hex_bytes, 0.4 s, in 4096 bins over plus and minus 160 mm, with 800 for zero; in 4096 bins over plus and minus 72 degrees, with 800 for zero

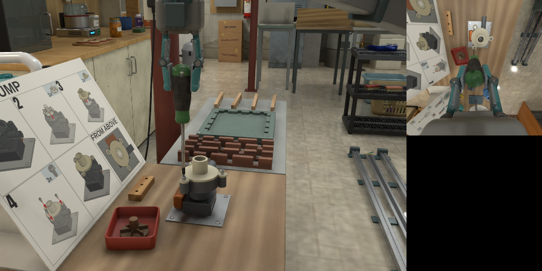R -37 139 636, 0 100 0, 99 0 -13, 32. Base. Camera 407, 0 35 94, 100 0 0

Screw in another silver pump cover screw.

80180483E7FE802482FF2800800800
